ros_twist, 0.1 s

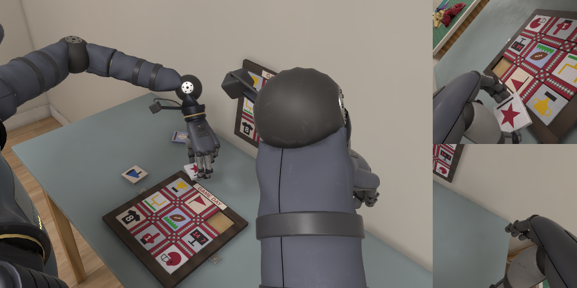R 436 -312 377, 0 0 -100, 100 0 0, 96, tips 15 -12 123, 21 106 124, 4 106 125, -13 107 122, -28 104 102. L 537 111 68, 0 1 -100, 14 99 1, 53, tips 15 -12 125, 24 -80 125, 6 -80 125, -10 -41 61, -22 -40 55. Camera 133 -473 721, 49 61 -62, 81 -58 7

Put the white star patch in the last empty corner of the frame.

right_twist: {linear: {x: 0.000, y: 0.000, z: 0.000}, angular: {x: 0.00, y: 0.00, z: 0.00}}
right_gripper: {position: 0.096}
right_thumb: {thumb_x: 0.000, thumb_y: 0.000, thumb_z: 0.000}
right_index: {index_x: 0.000, index_y: 0.000, index_z: 0.000}
right_middle: {middle_x: 0.000, middle_y: 0.000, middle_z: 0.000}
right_ring: {ring_x: 0.000, ring_y: 0.000, ring_z: 0.000}
right_little: {little_x: 0.000, little_y: 0.000, little_z: 0.000}
left_twist: {linear: {x: -0.036, y: -0.195, z: -0.003}, angular: {x: -0.04, y: 0.03, z: -1.60}}
left_gripper: {position: 0.038}
left_thumb: {thumb_x: 0.000, thumb_y: 0.000, thumb_z: 0.000}
left_index: {index_x: 0.000, index_y: 0.000, index_z: 0.000}
left_middle: {middle_x: 0.000, middle_y: 0.000, middle_z: 0.000}
left_ring: {ring_x: 0.000, ring_y: 0.000, ring_z: 0.000}
left_little: {little_x: 0.000, little_y: 0.000, little_z: 0.000}
